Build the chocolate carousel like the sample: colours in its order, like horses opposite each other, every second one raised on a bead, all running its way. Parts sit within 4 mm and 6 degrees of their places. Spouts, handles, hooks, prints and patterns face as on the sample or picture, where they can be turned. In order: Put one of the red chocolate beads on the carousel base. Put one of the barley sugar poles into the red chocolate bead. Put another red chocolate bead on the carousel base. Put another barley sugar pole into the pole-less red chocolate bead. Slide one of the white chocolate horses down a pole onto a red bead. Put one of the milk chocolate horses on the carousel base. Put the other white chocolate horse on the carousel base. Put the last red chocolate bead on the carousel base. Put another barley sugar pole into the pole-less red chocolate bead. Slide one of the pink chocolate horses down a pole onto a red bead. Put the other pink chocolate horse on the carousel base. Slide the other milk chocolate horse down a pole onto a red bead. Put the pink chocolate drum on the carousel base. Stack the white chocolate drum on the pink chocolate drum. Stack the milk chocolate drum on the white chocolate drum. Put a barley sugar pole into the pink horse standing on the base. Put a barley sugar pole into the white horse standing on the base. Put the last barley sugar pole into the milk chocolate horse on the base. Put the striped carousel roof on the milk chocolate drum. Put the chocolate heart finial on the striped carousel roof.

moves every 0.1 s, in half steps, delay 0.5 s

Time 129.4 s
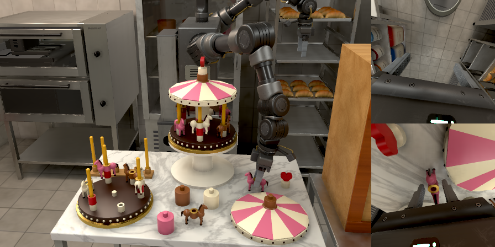C524 R560685528480598504480500402044e558561557 L637605680500600500514500599110e602532734

hold
hold
hold
R500482500
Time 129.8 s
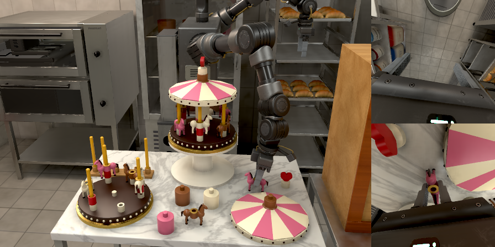C524 R560685528480598504480500402025e558561557 L637605680500600500514500599110e602532734

R496460500500502500500
R486428498500508500500
R472406496502514500500
R454400487500522500500
R436406483500532500500
R424418479500538500500
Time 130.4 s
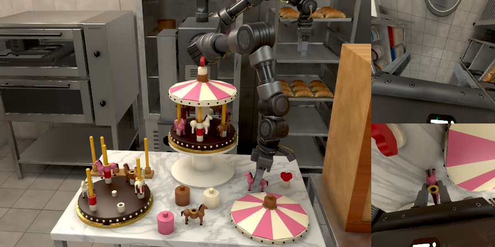C524 R560684528480598504480500402025e558561558 L637605680500600500514500599110e602532734

R418426477502540500500
R416432475502542502500e438464509
R418432477500542502500
R420432479500542502500
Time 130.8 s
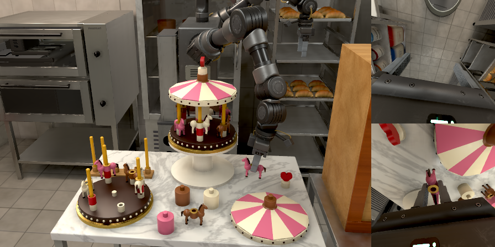C524 R555667526481598506471500404025e550547560 L637605680500600500514500599110e602532734

R418430477500542500500
R418432477500540500500
R418434477500540502500
R418432475500542502500
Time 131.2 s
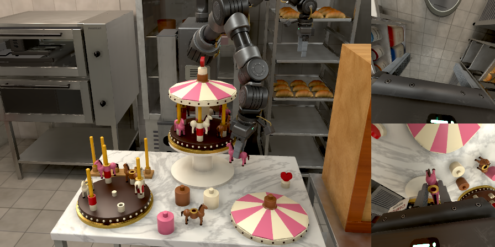C524 R539651521483598512446501416025e535537561 L637605680500600500514500599110e602532734

R420432475500542500500
R420432477500542500500
R420432477500540502500
R420434477500540502500
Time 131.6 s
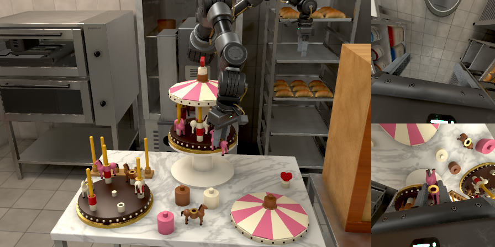C524 R523637516488598516424501435025e522531563 L637605680500600500514500599110e602532734

R424438477500538500500
R436452481500534500500
R448464483500528502500
R466484489502518502500
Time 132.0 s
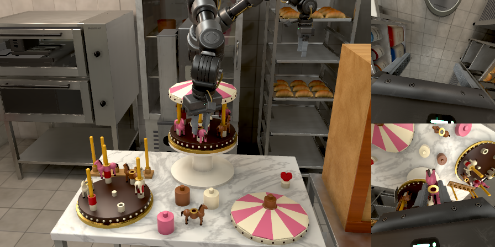C524 R507624510493598519408501461025e512529565 L637605680500600500514500599110e602532734

R480498494500510500500
R492502498500504500500
hold
hold
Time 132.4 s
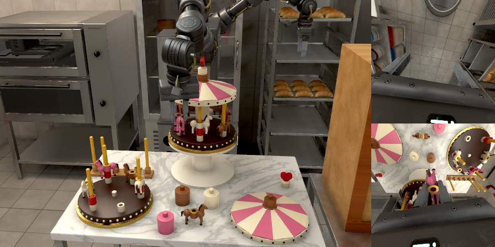C524 R492611505498598520401501487025e505530565 L637605680500600500514500599110e602532734

hold
hold
B500500501
B500500508
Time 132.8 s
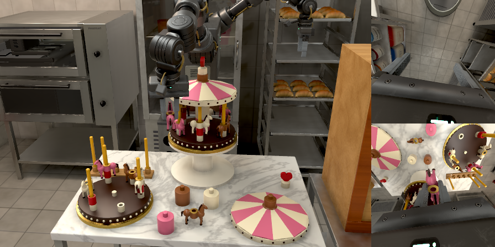C524 R487610503500598521400501496025e503533563 L637605680500600500514500599110e602532734

B500500522
L502500504 B500500538
R506498504 B500500551
R508496504 B500500561
L502500506 B500500569
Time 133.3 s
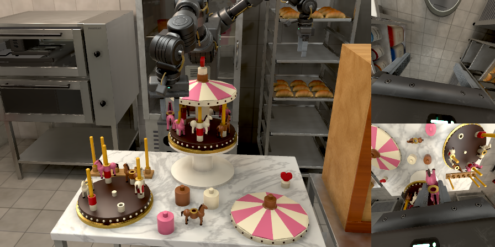C524 R487610503499598521400500496025e503533563 L637605681500600500514500599110e602532734

R502498502 L500500504 B500500572
B500500570
B500500565
B500500557
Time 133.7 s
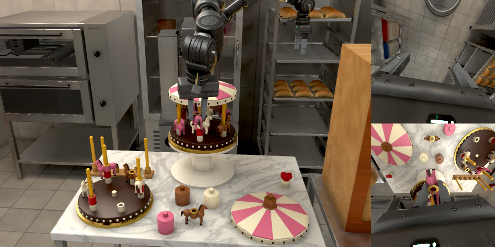C524 R512610502497598521401501484025e517533563 L639605696500600500501500600110e598532743

B500500547
R496500500 B500500533
R494500498 L498498496 B500500518
B496500502
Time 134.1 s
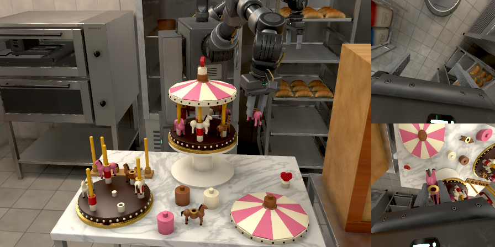C524 R555610508493598519407500463025e547533568 L638605725500600500480500598110e588532762

R494500496 L498498494 B486500485
B471501468
R484500494 B457502454
L480492492 B448503445
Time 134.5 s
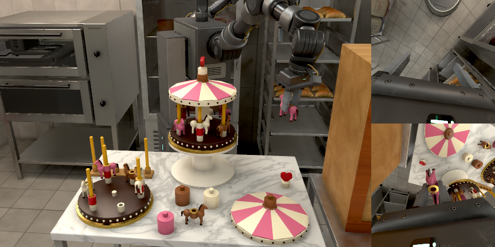C524 R580610516490598518412500452025e566533576 L635605742500600500468500595110e579532773

R480500496 L482492494 B443503441
B442503441
B447503445
B456502453
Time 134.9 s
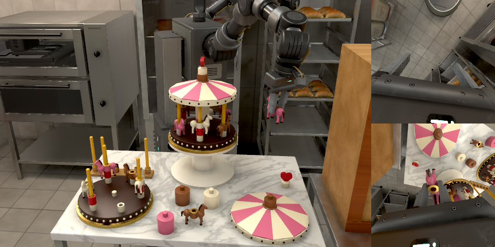C524 R562610509490598519410499457025e556533572 L631606731499600500474500597110e576532768

L510504506 B468501467
B482501483
R514498502 L512504504
R518496502 L514506506
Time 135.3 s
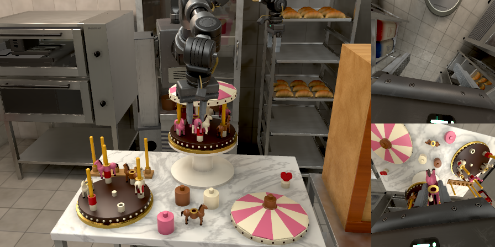C524 R498610496495598520403501474025e508533559 L606604702500600500491500600110e563532749

hold
R502498502
hold
hold
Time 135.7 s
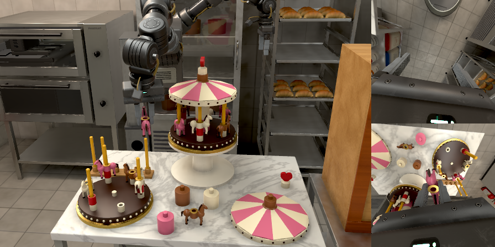C524 R469610494498598521402501482025e479533556 L594604690501600500500500600110e553532739

hold
hold
hold
L502500502
